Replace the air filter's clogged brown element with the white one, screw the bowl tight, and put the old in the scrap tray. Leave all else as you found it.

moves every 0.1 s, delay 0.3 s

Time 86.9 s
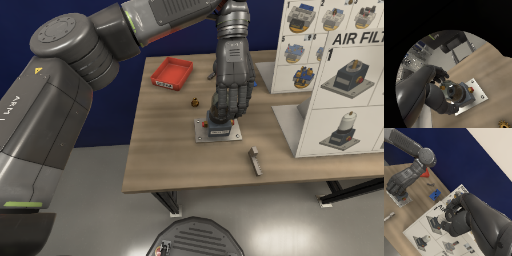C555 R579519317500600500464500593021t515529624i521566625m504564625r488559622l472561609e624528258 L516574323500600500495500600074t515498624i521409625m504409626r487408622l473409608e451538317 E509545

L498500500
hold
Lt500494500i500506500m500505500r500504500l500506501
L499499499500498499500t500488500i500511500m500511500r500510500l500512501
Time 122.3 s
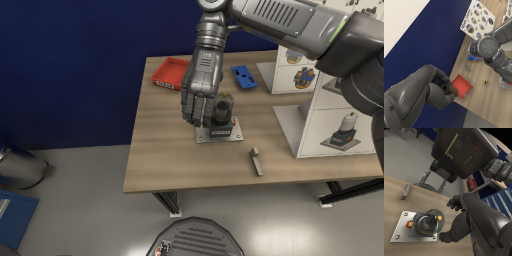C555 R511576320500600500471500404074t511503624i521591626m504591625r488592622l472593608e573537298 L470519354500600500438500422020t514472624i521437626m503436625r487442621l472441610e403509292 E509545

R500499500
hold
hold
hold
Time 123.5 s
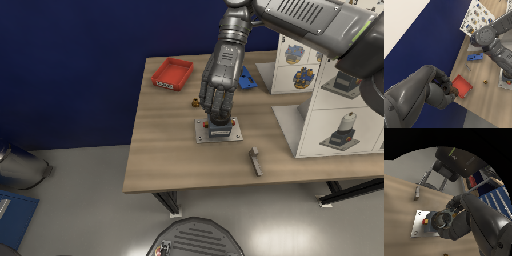C555 R519576323500600500464500407052t515513625i521580626m505580626r488579622l472579609e580538296 L470519354500600500437500422020t515472624i521437626m503436625r487442621l472441610e402510293 E509545

R500500499501563501500t502506499i499497499m500495499 Lt502473490
R500499499501564501500t501505499i499495499r500499500e546485468
R500499499500561501500
R500499499500557501500e526469470
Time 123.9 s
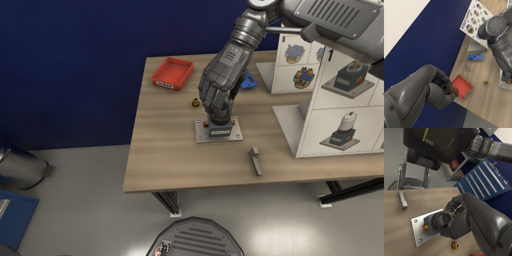C555 R519576322501600500417501445048t515516625i522577626m504579626r488571622l472573609e597536288 L470519354500600500438500422020t515472624i521437626m503436625r487442621l472441610e403510293 E509545

R500499500500552501500e515462473
R501499500501547501500e502455477
R501499499501543501500
R501499500501542500500e484454485
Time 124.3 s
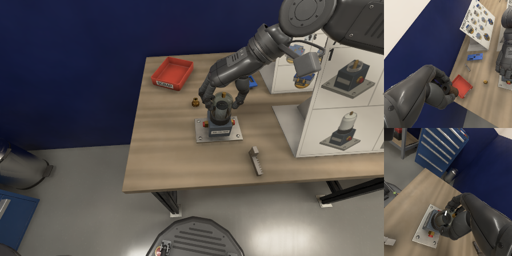C555 R518576322501600500402501521047t515516624i521577626m504578626r488571622l472573609e608525277 L469518354500600500438500422020t515472624i521437626m503436625r487442621l472441610e403509293 E509545

R502499500500542500500
R503499501500542500500
R503499501500545499500e477487508
R503499501500553499500e471497519
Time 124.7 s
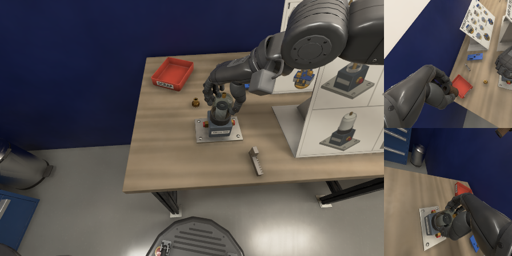C555 R517576322500600500425500566047t513516624i522576625m504579626r488572622l472573609e605512272 L470519354500600500437500422020t515472624i521437626m503436625r487442621l472441610e403510293 E509545

R502500501500560500500t503504500
R502499500501564499500
R501499500501565499500t505506500m500497499e435481515
R501499500500565499500
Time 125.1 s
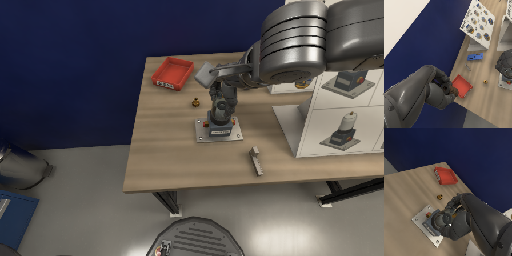C555 R517576323499600499486501599048t513515624i522577626m504579626r488571622l472573609e592503276 L470519354500600500438500422020t515472624i521437626m503436625r487442621l472441610e403509293 E509545

R502499500500561499500
R502499500500551499500e456501510
R502499498500537499500
R501498499500520499500
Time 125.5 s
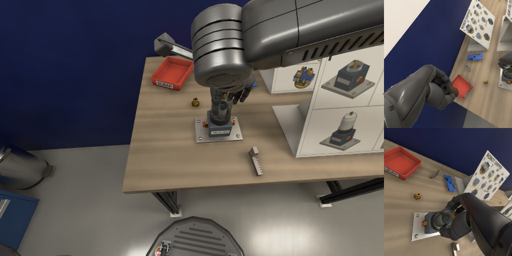C555 R518576324498600500566501575048t515515624i521577625m504578625r488570622l472573609e569499281 L469518354500600500437500422020t515472624i521437626m503436625r487442621l472441610e403509293 E509545

hold
R501499498500501500500
hold
hold
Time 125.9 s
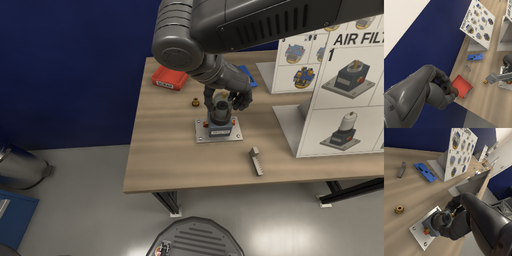C555 R518576324500600500591500541047t515515624i521576625m504578625r488570622l472573609e561499283 L470519354500600500437500422020t515472624i521437626m503436625r487442621l472441610e403509293 E509545

R501499499500504500500
R501499499500509500500t502517497i499491498m500495499
R501499499500516500500t503531492i499483496m500491498
R501499498500522500500t505542486i499477494m501487497r500499499e495516512
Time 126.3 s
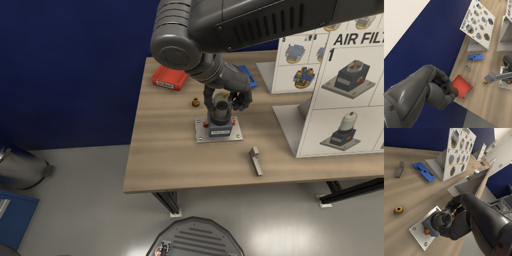C555 R518576324500600500591500541047t515515625i521576625m504578625r488570622l472573609e561499283 L470519354500600500437500422020t515472624i521437626m503436625r487442621l472441610e403509293 E509545

R502499498500527500500r500498499e499524517
R502499498500528500500t509543485i498475494m500483496r500493498l500497500e501529519
R502498497500520500500r500494499
R502499497t512543485
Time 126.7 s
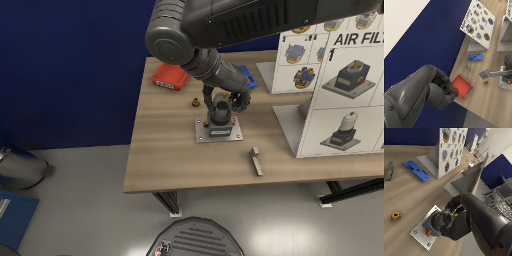C555 R518576324500600501598500519045t512517624i523575625m505578625r488571622l472573609e559504287 L470519354500600500438500422020t515472624i521437626m503436625r487442621l472441610e403509293 E509545

Rt515544484r501494499
Rt517544484
hold
Rt509524495i498488497m499491498r500497499 L499506500500501500500
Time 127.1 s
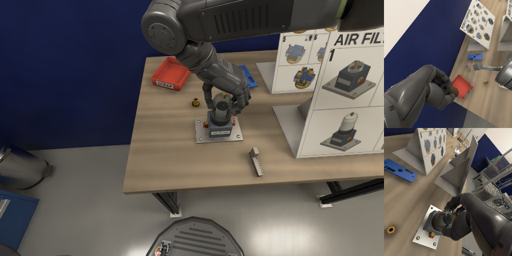C556 R518576324500600501600500498044t507517624i523573625m506578626r487570621l472570609e559509289 L470519354500600500437500422020t515472624i521437626m503436625r487442621l472441610e403509292 E509545

R501498496t499500500i499500500m500499500r499500500 L495521503500502500500
Rt499499500i500501500m500501500r500501500l500501500 L491538506500503500500
R501497497t500499500i500502500m500502500r500503500l500502500 L487550508500504500500e480526500
Rt500499500i500502500m500502500r500504500l500503500 L488555510500504500500e480529499
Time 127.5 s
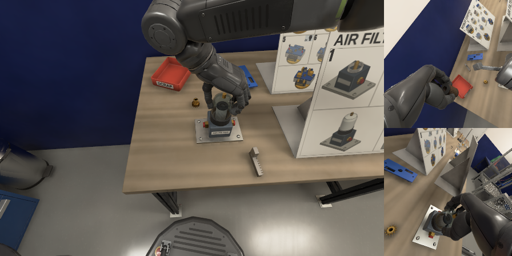C555 R518576324500600501600500498044t508517624i524573626m506578626r487570622l472570609e559509289 L470519354500600500437500422020t515472624i521437626m503436625r487442621l472441610e402510292 E509545

Rt500499500i499502500m500503500r500504500l500504500 L491559514500505500500e485527501
R501498499t503492500i498507500m499508500r500510500l500513500 L499558520500505500500
Rt505490500i498514500m499512500r500515500l500517499 L508554525500504500500
R501492499t506491500i498513499m499510499r500514500l501514499 L517551530500504500500
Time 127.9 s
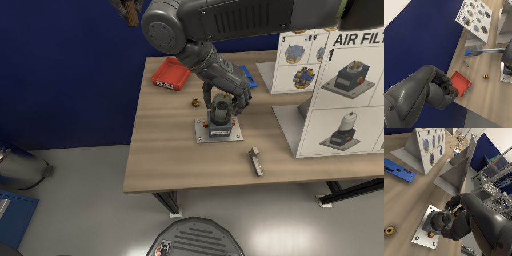C555 R518576324500600501600500497050t508514624i525577626m506580626r487572622l472572609e559509289 L465537358500600500434500425020t515472624i521437626m503436625r487442621l472441610e395519293 E509545

R501481499i498507499m499505499l501507499 L523547533501503500500
R501465499t503499500i499501499m499499499 L526544534501503500500
R501451499i499499500m499497500l500501500 L527542534501503500500e533518526
R501443498e492472480 L526542532501503500500e534518523
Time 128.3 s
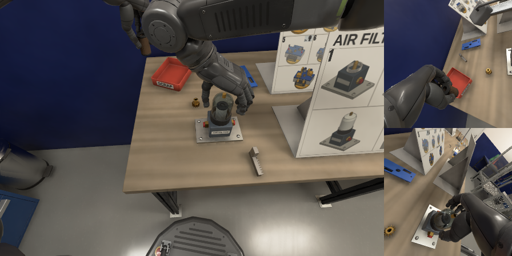C555 R518574324500600500600500497072t513504624i522590625m505592625r487588622l472590609e559507289 L468562369500600499429499430020t515472624i521437626m503436625r487442621l472441610e399531300 E509545

R501439498e484463471 L523542528501503500500e532520520
R500443498e479463468 L516539520e524520514
R500453498e479471472 L509534510e513518508
R501469498e485483481 L504528503e505514504
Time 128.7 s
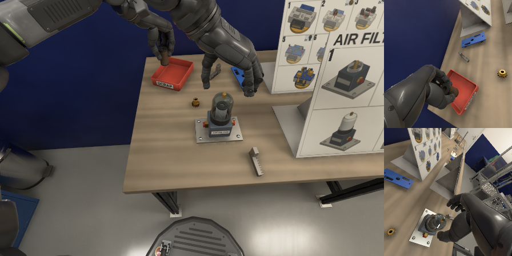C555 R518555324500600500600500496071t515504624i521590625m504589625r487590622l472592608e557497281 L478580383500600499426499433020t515472624i521437626m503436625r487442621l472441610e411538309 E509545

R501485499e492493491 L502523500
Re497499498 L501516500
Lt502472490i499519493m502510496
R501499499
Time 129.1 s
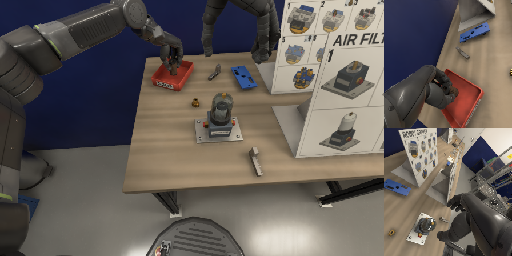C555 R518539324500600500600500496071t515504624i521590625m504589625r487590622l472592608e551488272 L481594387500600500425500434020t515472624i521437626m503436625r487442621l472441610e414544311 E509545

hold
hold
Lt501479493i499514495m500508497
L501499498t500493498i499505498m500503499
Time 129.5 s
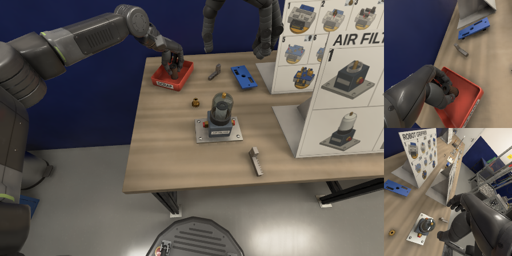C555 R518539324500600500600500497071t515504624i521590625m504589625r487590622l472592608e551488272 L481596387500600500425500434021t514473624i521438626m504436625r487442621l472441610e414545311 E509545

Lt500501500i500499500m500499500r500499500l500499500
L500498498t500501500i500498500r500498500l500498500
Lt500501500i500498500m500498500r500497500l500497500
L500496499t500502500i500498500m500498500r500497500l500497500
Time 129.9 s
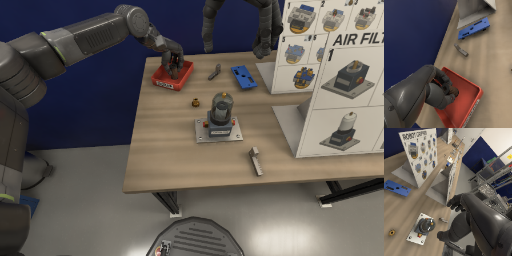C555 R518539324500600500600500497071t515504624i521590625m504589625r487590622l472592608e551488272 L481596387500600500425500434023t514474624i522437625m504436625r487442621l472441610e414545311 E509545

L501488499t501505500i500493500m500494500r500493500l500493500
L501477499t501509500i500488500m500488500r500486500l500487500
L502463499t501510500i499487500m500488500l500486500
L501453499t500506500i499492500m500492500r500488500l500487500
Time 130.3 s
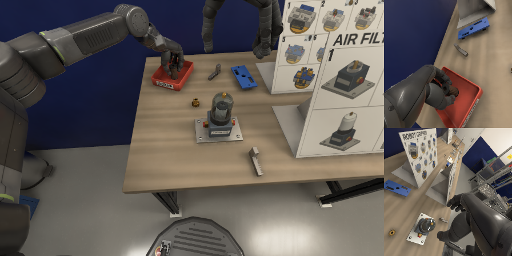C555 R518539324500600500600500497071t515504624i521590625m504589625r487590622l472592608e551488272 L481596387500600500425500434027t514476624i522434626m504433625r487439621l472438610e414544311 E509545

L501446499r500492500l500491499e507477499
L501446499e509476499
L502453498e510479500
L501465498e509486501
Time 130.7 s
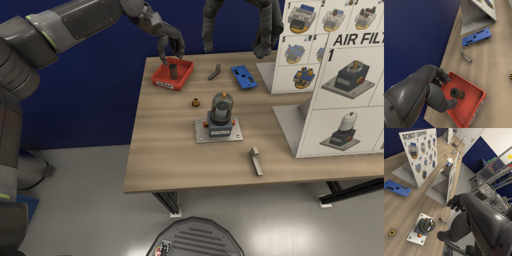C555 R518539324500600500600500497071t515504624i521590625m504589625r487590622l472592608e551488272 L481579387500600500425500434049t515485624i521421626m504421625r487423621l472420610e415537311 E509545

L501480499e505492499
L500491499
hold
hold
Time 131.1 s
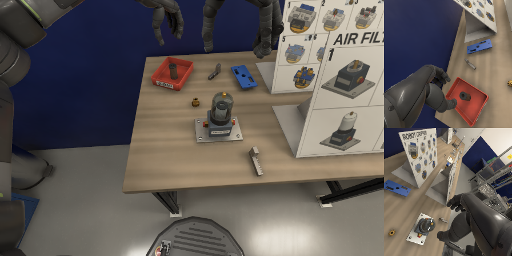C555 R518539324500600500600500497071t515504624i521590625m504589625r487590622l472592608e551488272 L481564387500600500425500434050t515486624i521421626m504421625r487421621l472418609e418531310 E509545

hold
hold
hold
hold
